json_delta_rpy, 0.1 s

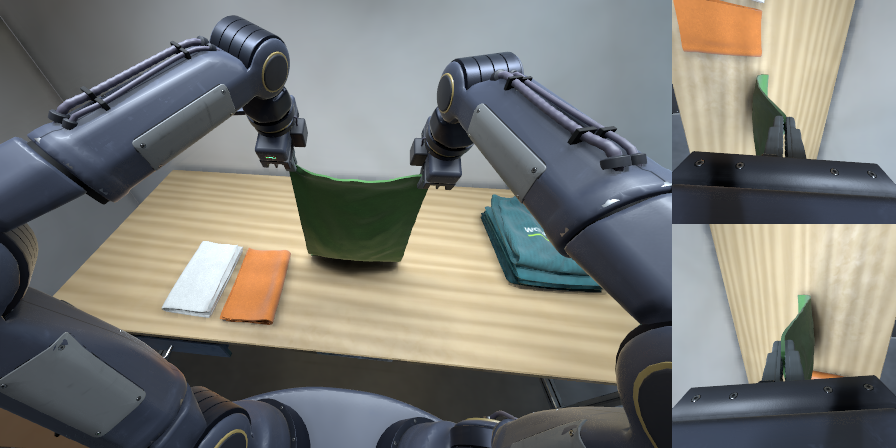R 484 -124 1208, 43 0 -90, -90 0 -43, 3. L 483 143 1232, 43 0 -90, 90 0 43, 3. Base. Head 6 46. Camera 53 9 1514, 69 7 -72, 10 -99 0

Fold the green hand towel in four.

{"right": {"position": {"x": -7.0, "y": 0.3, "z": -7.2}, "rotation": {"roll": 0.3, "pitch": 1.5, "yaw": 0.0}, "grip": 0.00}, "left": {"position": {"x": -6.7, "y": -0.3, "z": -6.9}, "rotation": {"roll": 0.0, "pitch": 1.5, "yaw": 0.0}, "grip": 0.00}}
